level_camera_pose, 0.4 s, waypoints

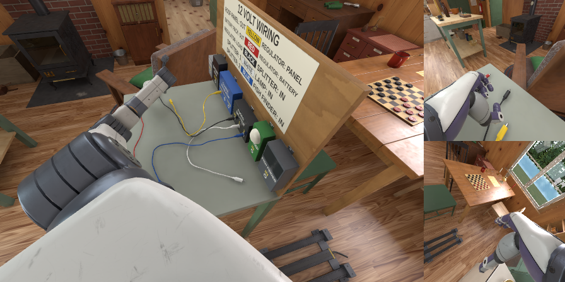R 615 57 -140, 0 100 0, 69 0 72, 96, tips 15 -12 123, 21 106 124, 4 106 125, -13 107 122, -28 104 102. L -280 561 753, 5 85 52, 100 0 -9, 18, tips 17 -24 107, 17 -70 107, 6 -44 74, -10 -40 66, -22 -39 60. Base. Head 44 52. Camera 617, 0 79 62, 100 0 0
R654514215500600500569500572096t500500500i500500500m500500500r500500500l500500500 L430640438505585552600500491018t500500500i500500500m500500500r500500500l500500500 B500500500 E500500

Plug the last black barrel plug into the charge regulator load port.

L427654449499585553600500501018i500499500m500501500
